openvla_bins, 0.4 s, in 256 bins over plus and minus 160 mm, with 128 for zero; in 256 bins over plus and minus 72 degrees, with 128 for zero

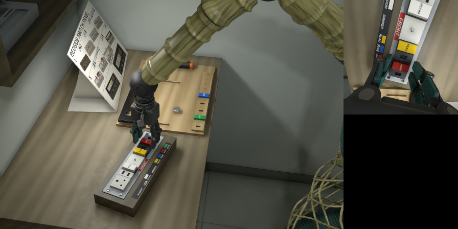R -85 79 1446, 0 76 65, -92 -26 30, 53. Base. Camera 1868, 0 -76 -65

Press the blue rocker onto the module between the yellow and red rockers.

138 113 133 128 127 127 121 128 128 128
